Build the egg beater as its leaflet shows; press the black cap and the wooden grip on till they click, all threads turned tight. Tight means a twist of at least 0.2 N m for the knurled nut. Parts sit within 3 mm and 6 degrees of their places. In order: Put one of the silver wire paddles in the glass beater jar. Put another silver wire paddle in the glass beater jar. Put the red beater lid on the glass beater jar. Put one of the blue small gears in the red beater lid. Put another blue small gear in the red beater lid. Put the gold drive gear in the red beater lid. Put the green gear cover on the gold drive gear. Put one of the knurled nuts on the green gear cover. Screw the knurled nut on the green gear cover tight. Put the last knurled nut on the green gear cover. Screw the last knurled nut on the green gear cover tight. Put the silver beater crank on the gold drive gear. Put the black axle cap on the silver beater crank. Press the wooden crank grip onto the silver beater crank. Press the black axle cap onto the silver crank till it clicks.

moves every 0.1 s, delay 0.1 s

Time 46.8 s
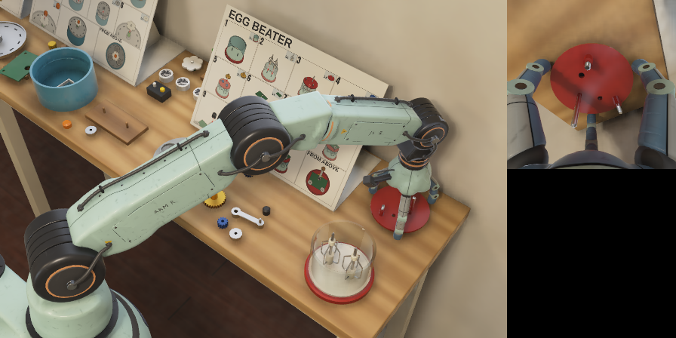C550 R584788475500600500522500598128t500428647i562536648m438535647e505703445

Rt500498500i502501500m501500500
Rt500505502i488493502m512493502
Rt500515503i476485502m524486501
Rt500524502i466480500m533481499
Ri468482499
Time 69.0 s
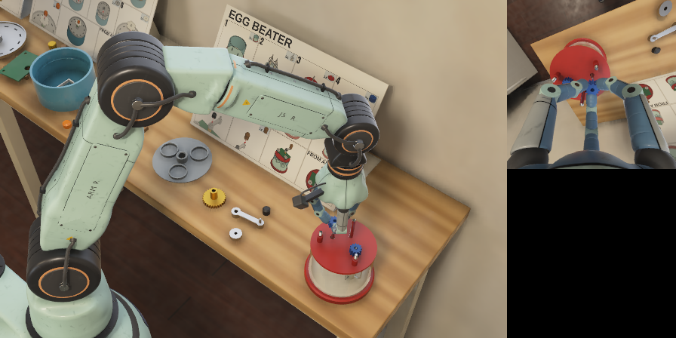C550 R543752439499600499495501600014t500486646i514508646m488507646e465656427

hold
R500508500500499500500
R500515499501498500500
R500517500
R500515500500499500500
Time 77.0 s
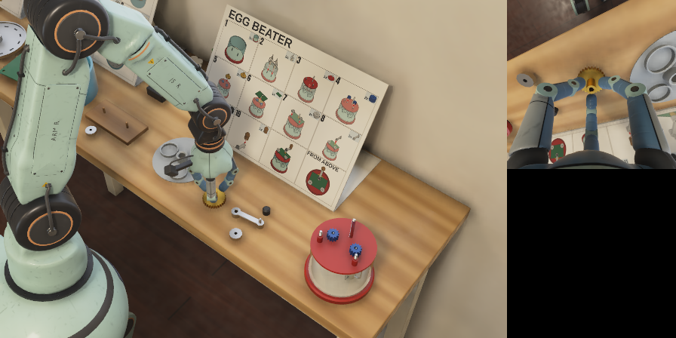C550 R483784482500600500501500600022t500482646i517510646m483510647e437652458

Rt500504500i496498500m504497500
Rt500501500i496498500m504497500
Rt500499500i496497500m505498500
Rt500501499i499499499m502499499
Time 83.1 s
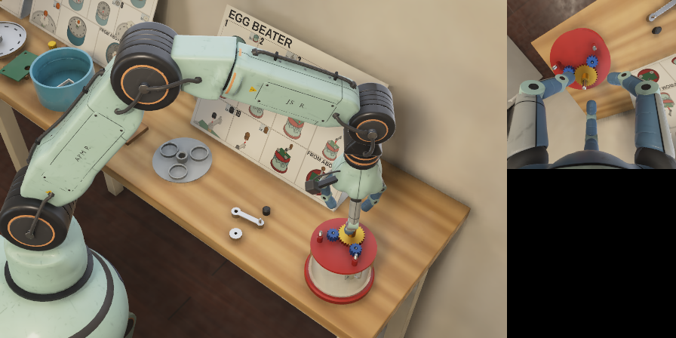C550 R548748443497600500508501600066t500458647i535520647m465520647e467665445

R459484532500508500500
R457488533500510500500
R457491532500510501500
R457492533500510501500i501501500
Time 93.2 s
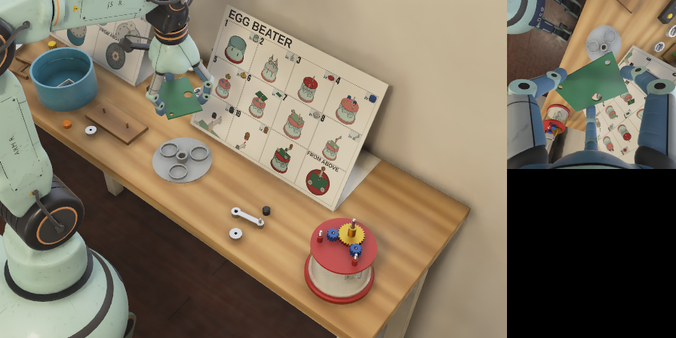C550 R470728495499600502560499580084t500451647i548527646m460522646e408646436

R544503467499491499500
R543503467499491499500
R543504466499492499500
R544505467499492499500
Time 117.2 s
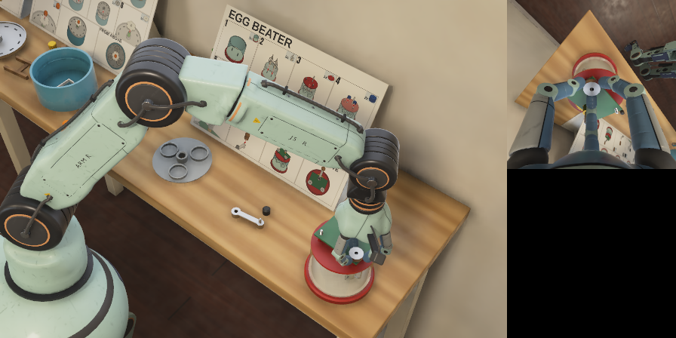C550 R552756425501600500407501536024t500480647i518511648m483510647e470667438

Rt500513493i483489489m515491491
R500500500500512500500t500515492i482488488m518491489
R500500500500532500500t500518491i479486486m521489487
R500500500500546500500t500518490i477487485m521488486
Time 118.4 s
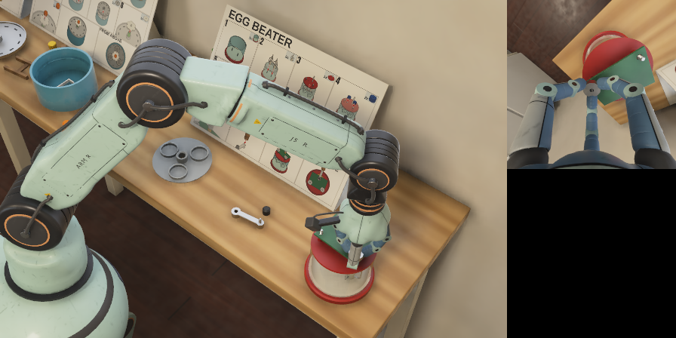C550 R552757425500600500539500592019t500482645i516508645m486509644e471668438

R500500500500552499500
R500500500501551500500
R500500500501552500500
R500500501500551500500
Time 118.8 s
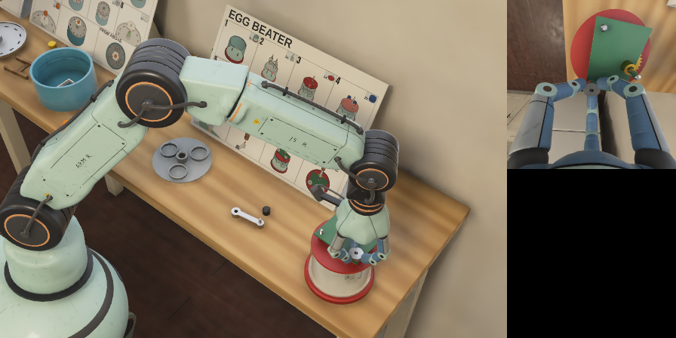C550 R552757425500600500596500528019t500482645i516508645m486509644e470668438

R500500501500551500500t500528482i464481470m531479473
R500500500500551500500
R500500500500551499500
R500500500500552499500
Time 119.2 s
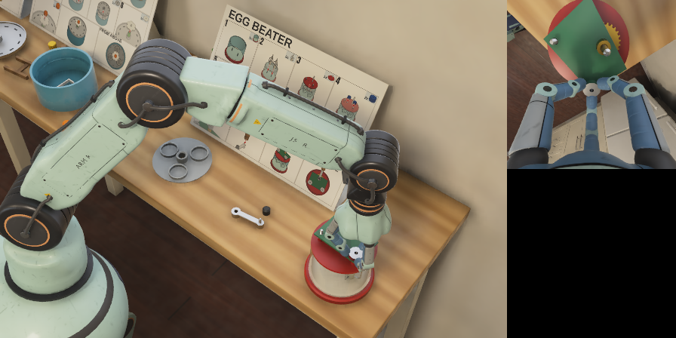C550 R552757425500600500592500461019t500483645i516509645m485509644e470668438

R500500500500551500500
R500500500500551500500
R500500500500552500500
R500500500500552500500
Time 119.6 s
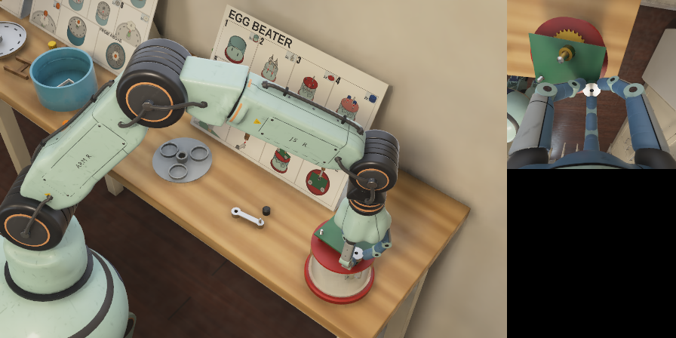C550 R552757425500600500538500407019t500483645i515509645m485509644e470668438

R500500500500551500500
R500500500500552499500
R500500500500552499500
R500500500500551500500
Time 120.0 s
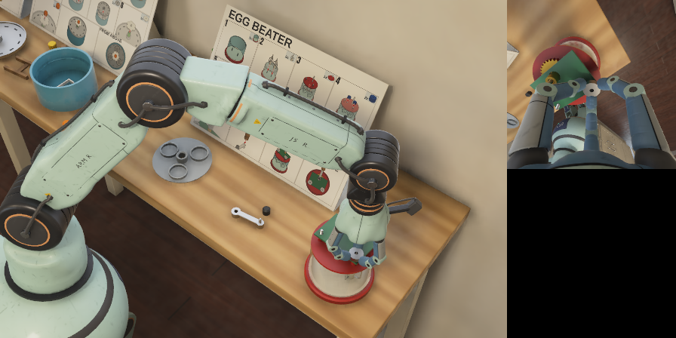C550 R552757425500600500460500408019t500483645i515509645m485509644e470668438

R500500500500551500500
R500500500500552500500
R500500500500552500500
R500500500500539500500
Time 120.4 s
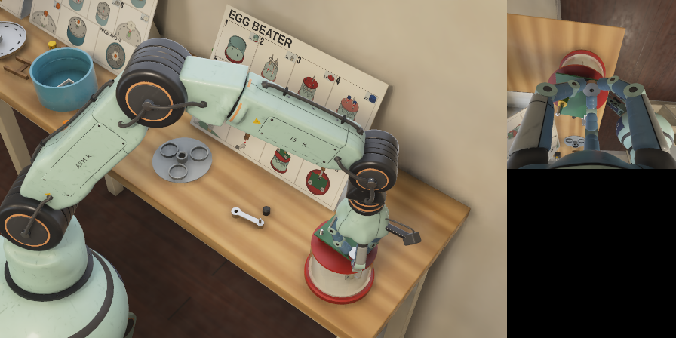C550 R552757425500600500407500464019t500483645i515509645m485509644e470668438

R500500500500519500500
Rt500526484i467481473m530480476
Rt500520488i473484480m524484483
Rt500519490i474485482m522485485
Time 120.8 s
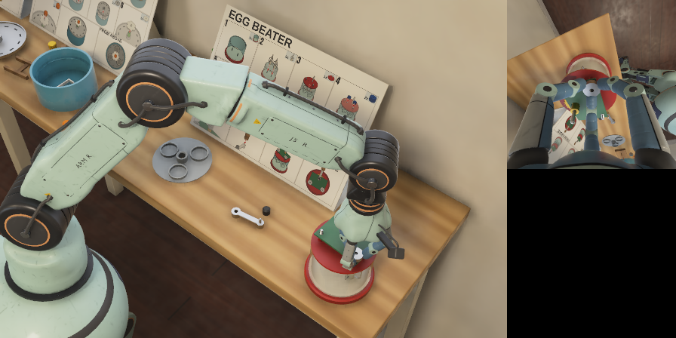C550 R552757425500600500400500499019t500483645i515509645m485509645e470668438

Rt500510495i486492492m512492493
Rt500501500i499500500m501500500
Rt500498500i501501500m499501500
Rt500497500i503502500m497502500
Rt500495500i505503500m495502500
Rt500493500i506504500m494503501
Rt500495501i505503501
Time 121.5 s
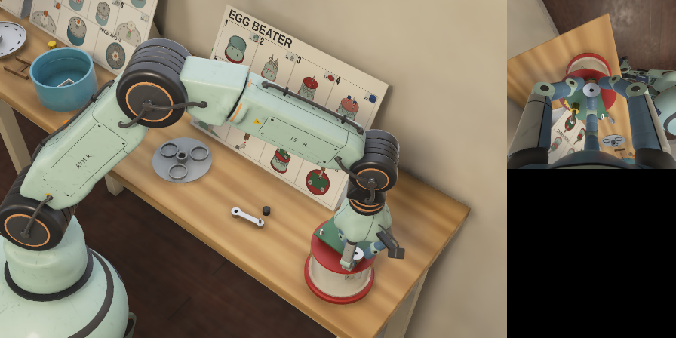C550 R552757425500600500400500499027t500478645i519511646m482511645e470668438

Ri502501501
R500500500500488500500
R500499500500467500500
R500499500500453500500
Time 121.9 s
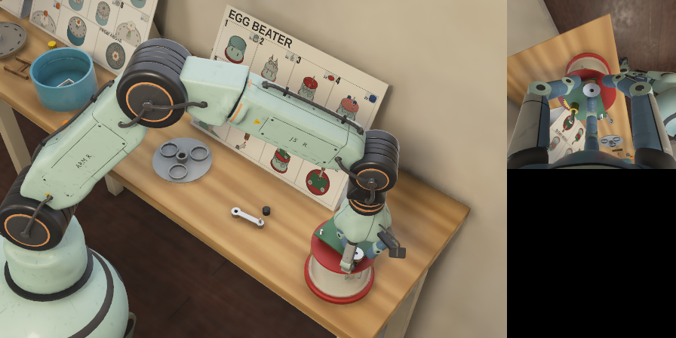C550 R552757425500600500401500484037t500473646i523514647m477513646e470668438

R499498500500450500500
R499499501500449500500
R500500501500449500500
R500500500500449500500
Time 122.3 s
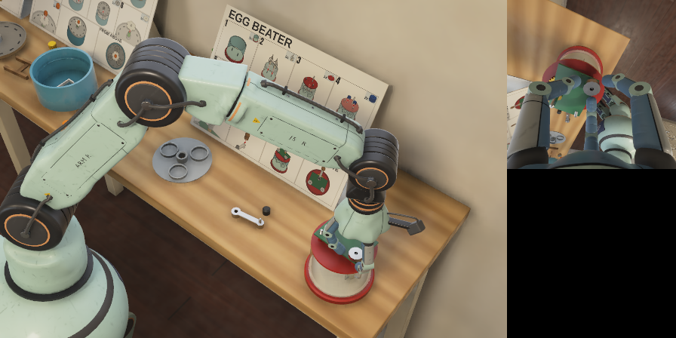C550 R551757425500600500440500420037t500473646i523513647m477513646e470667439

R500500499500448500500
R500500500500448500500
R500500500500448500500
R500500500499449500500
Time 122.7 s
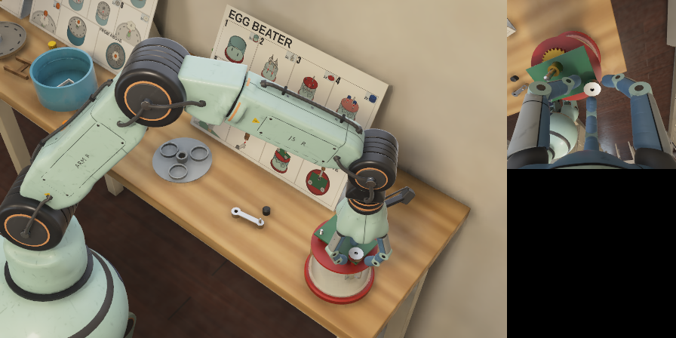C550 R551757425501600500505500400037t500473646i523513647m477513646e470667438

R500500500499449500500
R500500500500449501500
R500500500500448501500
R500500500500449500500
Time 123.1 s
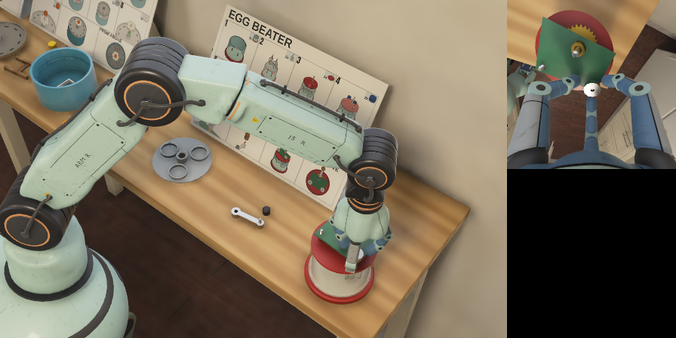C550 R551757425500600500580500440037t500473646i523513647m477513646e470667438

R500500500500449500500
R500500500500448500500
R500500500500449500500
R500500500499448500500
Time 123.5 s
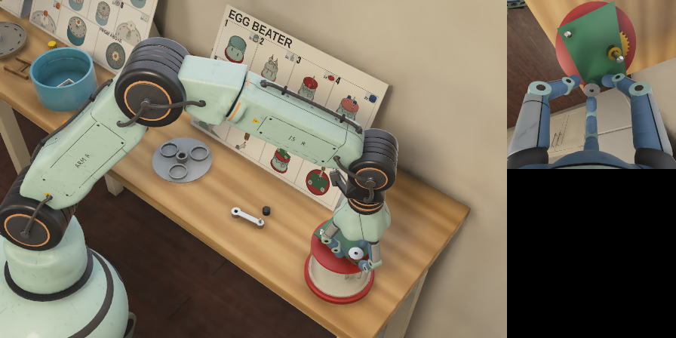C550 R551757425501600500599499515037t500473646i523513647m477513646e470667438

R500500500499449500500
R500500500500449501500
R500500500500449501500
R500500500500448500500
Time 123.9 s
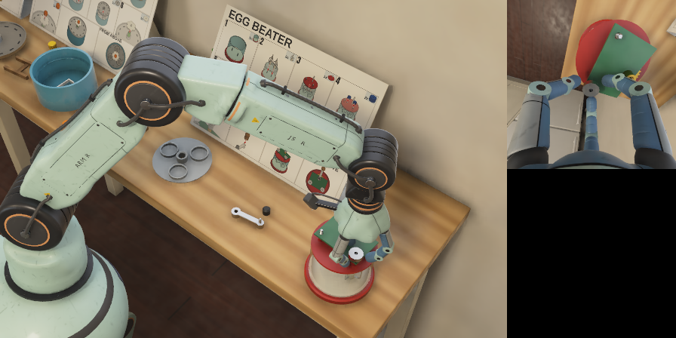C550 R551757425500600500567500574037t500473646i523513647m477513646e470667438

R500500500500449500500
R500500500499448500500
R500500500499448500500
R500500500500449500500
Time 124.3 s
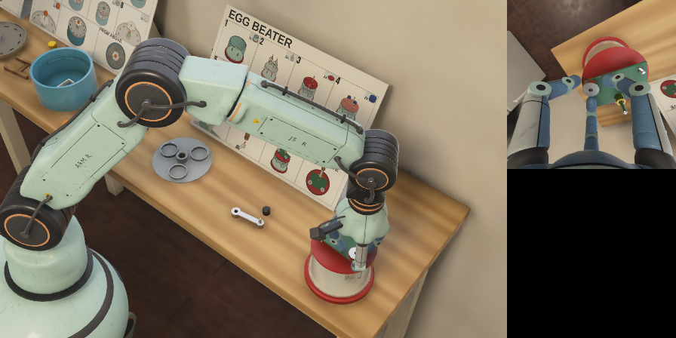C550 R551757425500600500494500600037t500473646i523513647m477513646e470667438

R500500500500449500500
R500500500500449500500
R500500500500448500500
R500500500500461500500
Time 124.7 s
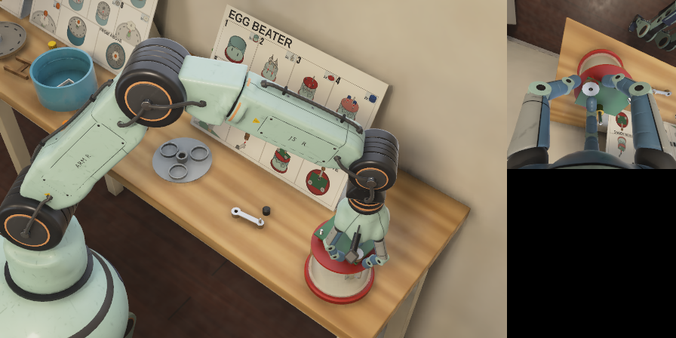C550 R551757425500600500425500567037t500473646i523513647m477513646e470667438

R500500500500481500500
hold
hold
Rt500506500i495497499m504498500
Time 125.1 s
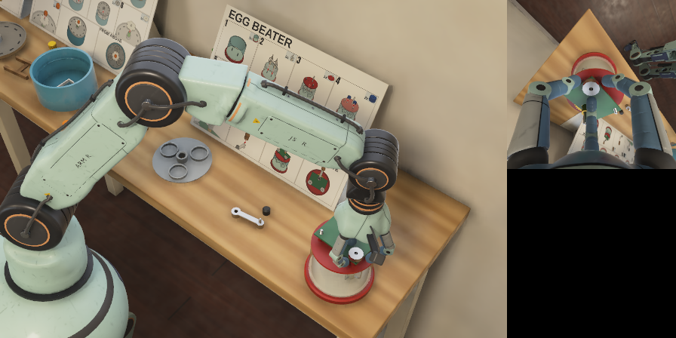C550 R551757425500600500407500536037t500473646i523513647m477513646e470667438

Rt500511500m509495500
Ri495497500
Rt500502500i496498500m504498500
Rt500501499i499500500
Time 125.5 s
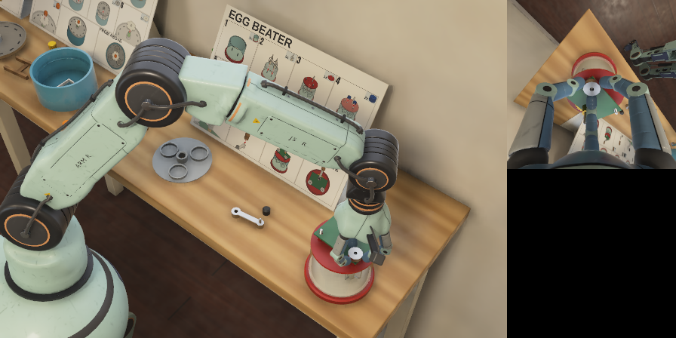C550 R552757425500600500407500536025t500481647i519511646m483510646e470667438

Rt500512494i487492493m513492493
Rt500522489i476486485m524486484
Rt500520490i478487486m522487485
R500499500500504500500m521488487
R500500500500522500500i479486487m520489488
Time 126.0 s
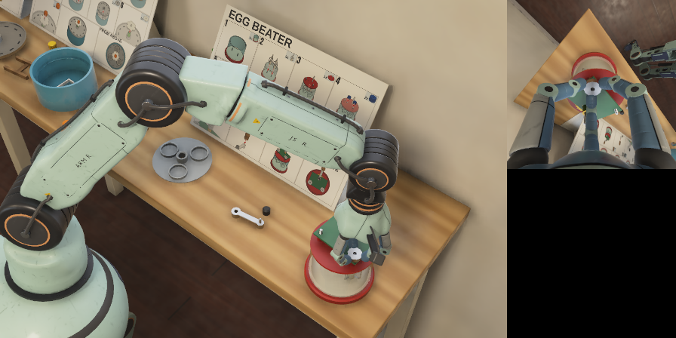C550 R552757425500600500407500536020t500483646i517511646m485508645e470667438

R500501500500541500500
R500501500500549500500i477485485m521488486
R500501500500551500500t500521489i474484483m523486485
R500501500500551500500t500523487i472483480m525485482
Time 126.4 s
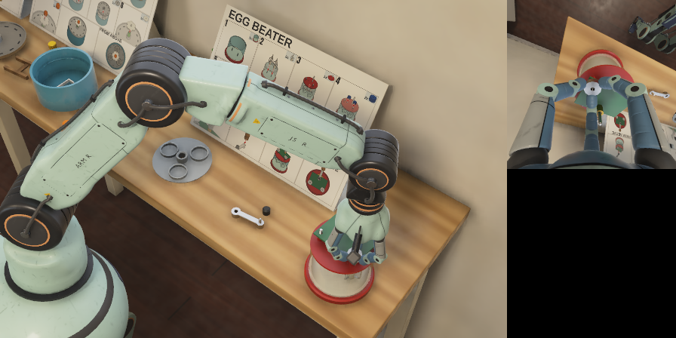C550 R552757425500600500437500578020t500483646i518510646m486509645e470667438

R500501501500551500500t500525486i470483479m526484481
R499501501500552500500m526485481
R499501501501552500500t500524486i471482479
R500501501501552499500
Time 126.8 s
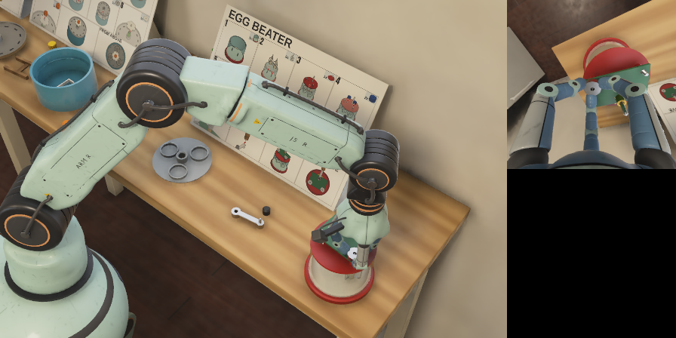C550 R552757424500600499511500599020t500483646i517510646m486507645e470668438

R500501502500552500500
R500501502500552500500
R500501502501551500500
R500501502501552499500
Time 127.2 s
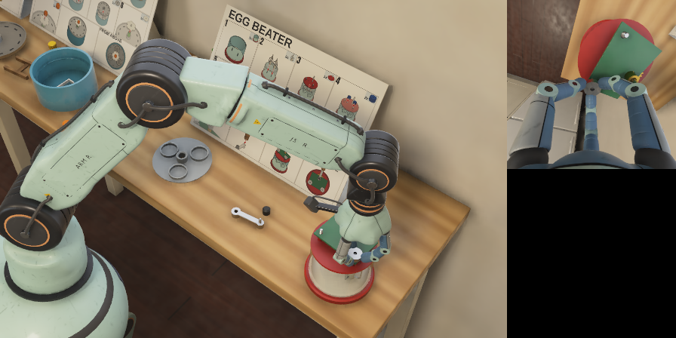C550 R552757424500600499578500563020t500482646i517510645m486507645e470668438

R500501502500552499500
R500501503500551500500
R500501502501551500500t500525486i472480479m528487481
R501501502501551500500
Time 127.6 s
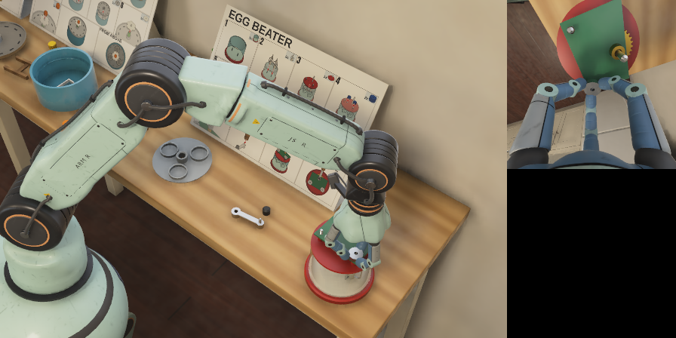C550 R551757424500600500599500488020t500483646i517511645m485507645e470668438

R501501502500551500500
R501501502500552499500
R501501501500552499500t500524486m526483480
R500501500500551500500i469486479m523480481
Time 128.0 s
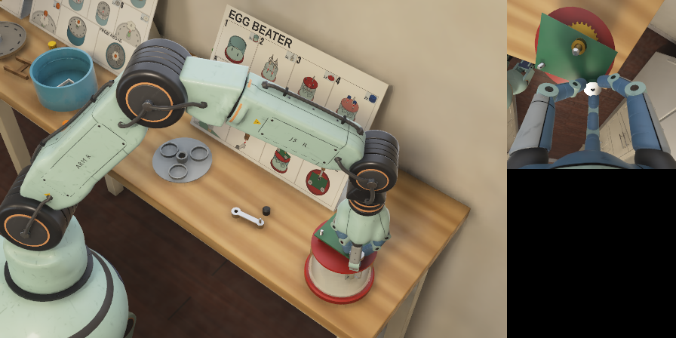C550 R552757425500600500562500422020t500484646i520506645m489512645e470668438

R501501500500551500500t500523487i468488480m521479482
R501501500500552500500
R500501500500551500500t501523487i468489480m520479483
R500501500500551500500
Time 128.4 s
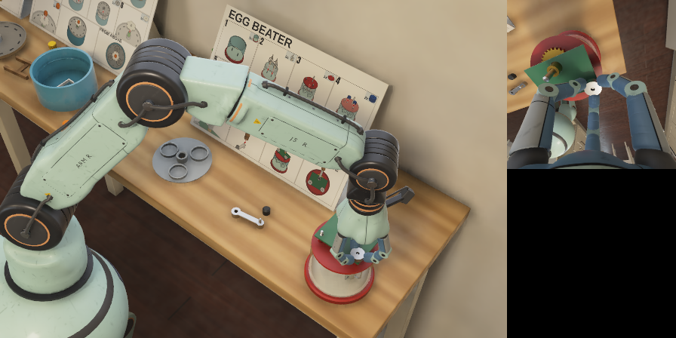C550 R552757425500600500489500401020t500483646i520506645m489511645e471668438

R500501499500552500500
R500501499500552500500t501523487i468489480m521479482
R500501499500551500500
R499501499500551500500
